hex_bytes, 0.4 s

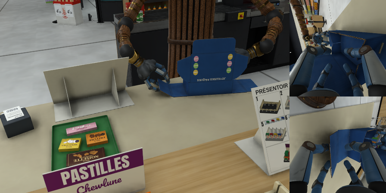R 75 682 1378, 69 72 4, 55 -49 -67, 69, tips 0 -45 179, 45 0 179, 0 44 179, -45 0 179. L 403 616 1394, -90 42 -7, 26 66 70, 64, tips 0 42 179, 42 0 179, 0 -42 179, -42 0 179. Base. Camera 735, -2 49 87, 100 5 0

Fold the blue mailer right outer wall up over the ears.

9FF9FE74A7D782C7FFA51800800800800800800800800800800800800800800800800800800A8E800800800800800800800800800800800800800800800
